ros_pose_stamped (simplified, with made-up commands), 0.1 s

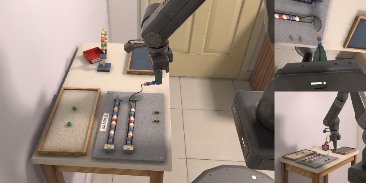R 424 -138 69, -8 -5 -100, 23 -97 4, 1. Base. Camera 443 575 637, 6 -75 -66, -100 -7 0
pose: {position: {x: 0.4239, y: -0.1382, z: 0.0692}, orientation: {x: 0.992, y: 0.113, z: -0.041, w: 0.023}}
gripper: {position: 0.0013}
base: {forward: 0.0000, left: 0.0000, turn_left: 0.000}

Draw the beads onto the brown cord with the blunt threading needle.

pose: {position: {x: 0.4324, y: -0.1416, z: 0.1123}, orientation: {x: 0.972, y: 0.194, z: -0.115, w: 0.066}}
gripper: {position: 0.0000}
